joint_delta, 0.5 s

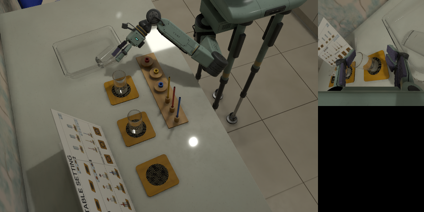R joints -74 109 54 113 113 85 -19, 774 136 1194, 84 28 -46, -7 -79 -60, 81. Torso joints 598. Base. Camera 946 1047 2236, -21 -48 -85, -93 37 2

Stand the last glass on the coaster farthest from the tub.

R528509489457431505732500 B500500500
